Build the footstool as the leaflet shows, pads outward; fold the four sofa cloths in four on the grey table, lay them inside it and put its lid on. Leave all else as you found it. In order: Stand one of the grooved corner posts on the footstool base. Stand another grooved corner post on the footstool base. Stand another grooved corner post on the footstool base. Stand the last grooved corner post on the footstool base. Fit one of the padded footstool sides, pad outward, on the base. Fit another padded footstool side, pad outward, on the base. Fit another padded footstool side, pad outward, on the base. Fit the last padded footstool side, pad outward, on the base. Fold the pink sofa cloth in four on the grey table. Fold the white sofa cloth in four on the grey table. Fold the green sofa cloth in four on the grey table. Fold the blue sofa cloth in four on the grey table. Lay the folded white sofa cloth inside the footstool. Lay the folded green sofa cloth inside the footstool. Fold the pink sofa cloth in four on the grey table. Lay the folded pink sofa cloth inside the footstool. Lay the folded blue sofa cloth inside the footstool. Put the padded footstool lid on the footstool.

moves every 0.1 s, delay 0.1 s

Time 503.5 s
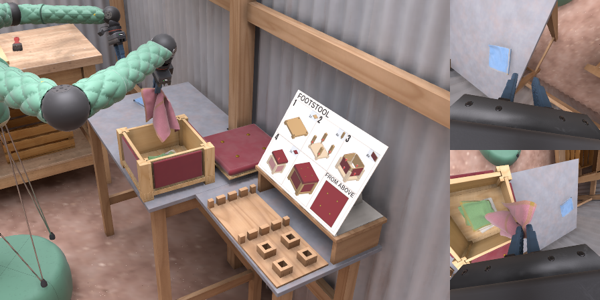C532 R434690674480591536459459581008e398637538 L371729833521590463442542569030e233680861

R490497535497500498500e525487536
R489499536497500498500e525486539
R489499536497500498500
R489501536497500498500
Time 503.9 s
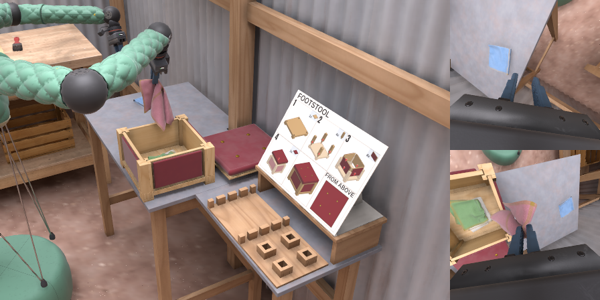C532 R430689689483594531458465583008e407632551 L371729833521590463442542569030e233680861

R489501537497500498500
R489500537498500498500
R490500536498500498500e519489544
R490502535498500498500e517488545
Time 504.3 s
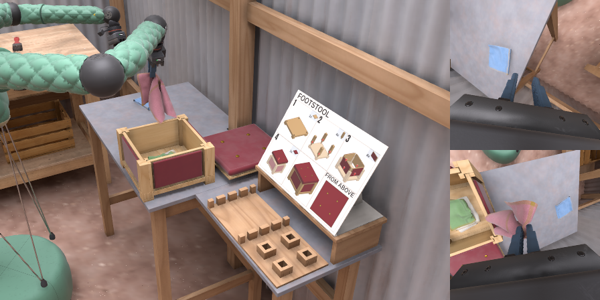C532 R425690705485595527457470585008e415627567 L371729833521590463442542569030e232680861

R489503535498500498500
R489508534498500499500
R490511534499500499500
R490515532
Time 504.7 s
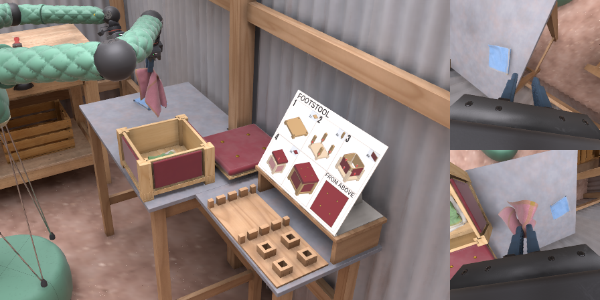C532 R421693721487596523456473586008e421625584 L371729833521590463442542569030e232680861

R489517530
R489520530500500500500e511506541
R490519530
R489519530
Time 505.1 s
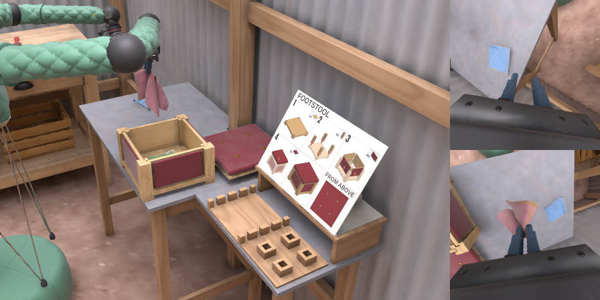C532 R417701735487597523456474586008e424626599 L371729833521590463442542569030e232679861

R489520530
R490519531
R490520530
R490521528e504512539
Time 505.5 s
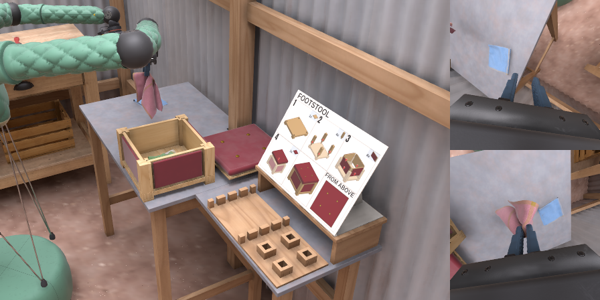C532 R413710748487597522456474586008e427630614 L371729833521590463442542569030e232679861

R490522527e503512538
R492525523e502515535
R494527518
R496526512
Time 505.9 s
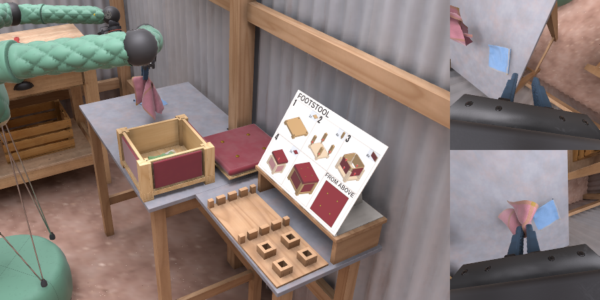C532 R409721760487597523456474586008e428635626 L371729833521590463442542569030e232680861

R497523507
R498519503
R498513501
R499505500
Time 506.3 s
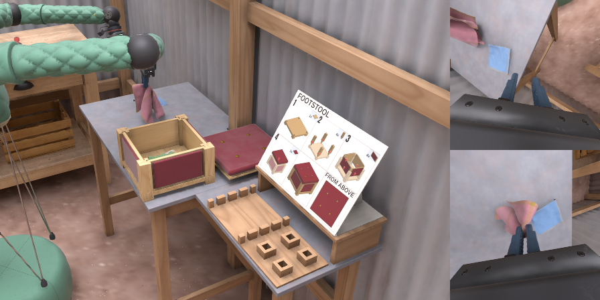C532 R408731763487597523456474586008e428639630 L371729833521590463442542569030e232680861

hold
hold
hold
hold
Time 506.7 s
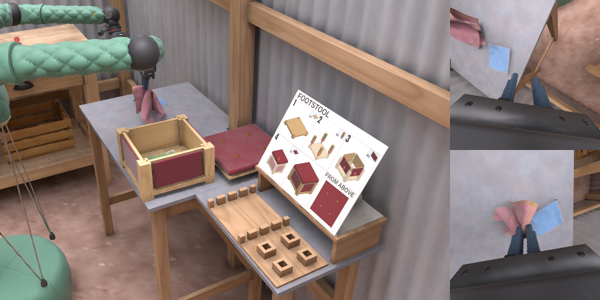C532 R408732764487597523456474586008e428640630 L371729833521590463442542569030e232680861

hold
R500498497
hold
hold
hold
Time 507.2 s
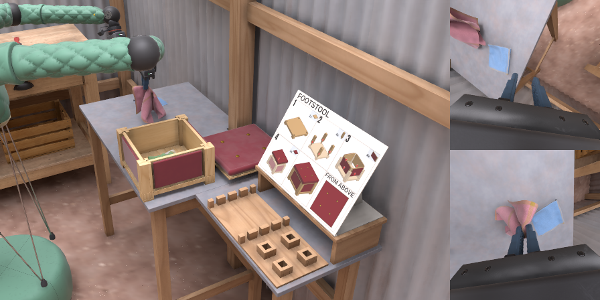C532 R408732763487597523456474586008e428640630 L371729833521590463442542569030e232680861

hold
hold
hold
R500497499 L499497497501501499500
R501495499499501499500 L499497495503501499500
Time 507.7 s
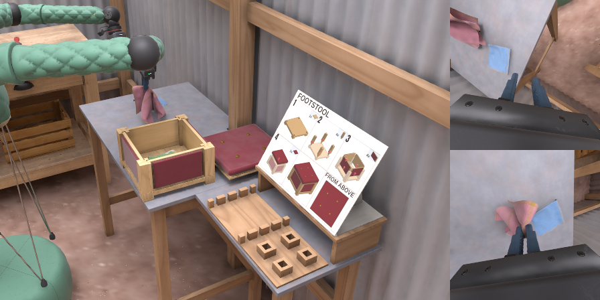C532 R408732763487597523456474586008e428640630 L371729833521590463442542570030e232680861

R502491500498502499500 L500496492505502497500
R502489500498503499500 L500494490507503496503
R503487501498504500500 L499493488508503495500
R504485501498504500500 L499492486509504494500
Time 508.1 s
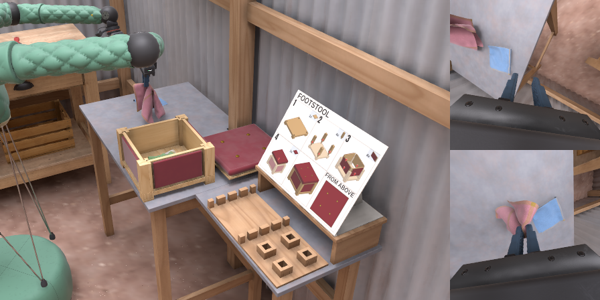C532 R410728764489597521459477588008e428637631 L371727830525592471447538576032e231679861

R504484501497504499500 L500492486510504494500
R504484502497504499500 L500492486510504494500
R504484502497504499500 L499492486510504494500
R504484502497504499500e498492512 L499492485510504494500
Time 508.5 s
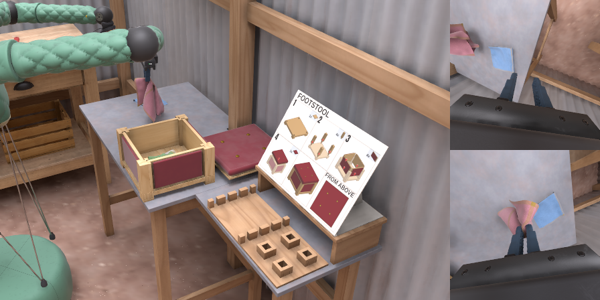C532 R412722765491598517465481592008e427632634 L371724824532593483455531584033e230678861

R504483502497504499500e498492512 L500492485510504494503
R504483502497504499500e498493512 L500492485510504494500
R504484501497504499500e498495511 L499492485510504494500
R504484501498504499500e497493513 L499492485510505494500
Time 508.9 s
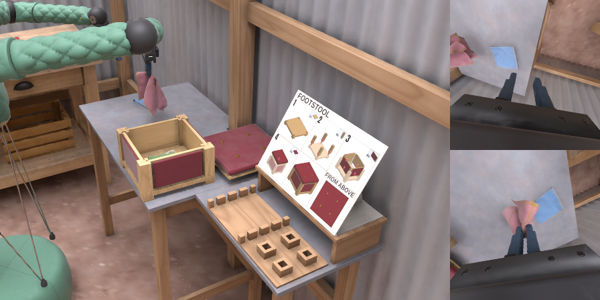C532 R413715766494599513470486594008e426627637 L371722818539592494463522590036e229677861

R504485502498504500500 L500492486510505494500
R504484502498504500500 L500491485510504493503
R503486501498505499500 L500491486510504493500
R504485501498505499500 L500492485510504494500
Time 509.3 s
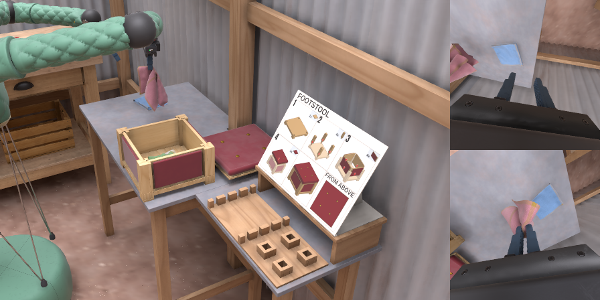C532 R415710768495599510476489596008e425623639 L371719813548588505470511595039e229677861

R504486502498505499500 L500492485509504494500
R504487502498505500500 L501492485508504493500e504501500
R503487502498505500500 L503493486506505492500
R504487502499505499500 L505492486505506491500
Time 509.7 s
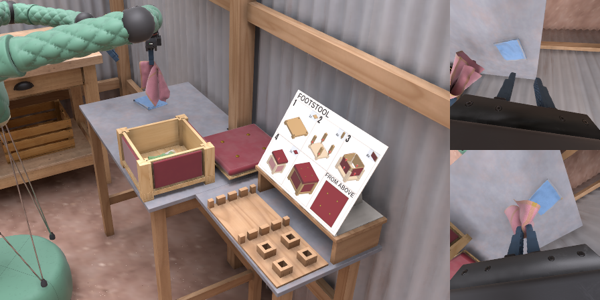C532 R417704769496600507483492598008e424619641 L372716807557581511477502597039e230677861

R504487502499506499500 L506493486503506490500
R504487501499506500500 L508493486501506490500
R504487501499505500500 L509493487500506489500
R505488501499505499500 L508494486500506489500
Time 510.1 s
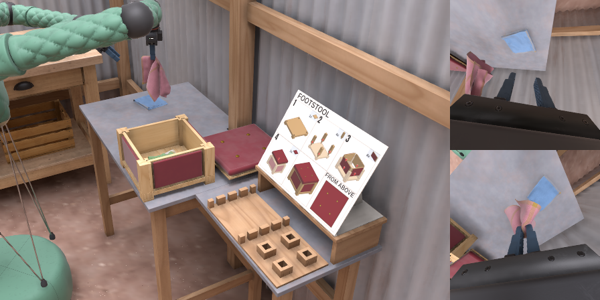C532 R419699770497600506491494599008e423616642 L375714802570571508486502599039e228679860

R504488502499506499500 L508494486500506489500
R504487502499506499500 L508493486500507489500
R504487502498505500500 L508493486500507489500
R504487502498505500500 L508493486500506489500
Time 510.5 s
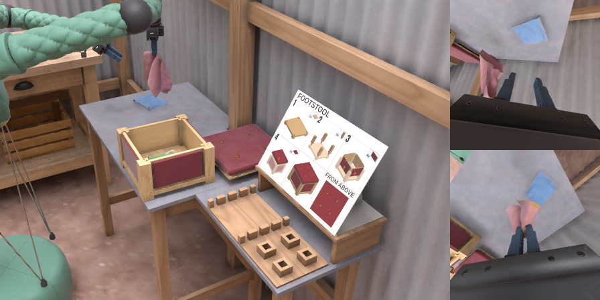C532 R421695772498600504500496600008e422613645 L379711796580559500497504600039e226683860

R504488502499506499500 L507494486500506489500
R504488501499506499500 L507493486500507489500e501507498
R504487501499505500500 L507493486500507489500
R504487501499505500500 L508492486501506489500
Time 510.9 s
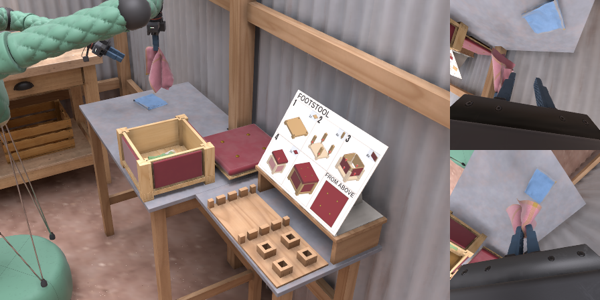C532 R423690773499600502508498600008e421611646 L382709791588546492507504600039e225686859

R504487502499506499500 L508493486501506489500
R504487502499506499500 L507494485500506489500e502519494
R503489501499505500500 L506494487500506490500e502522493
R503491500499504500500 L505494489500505492500e503521493
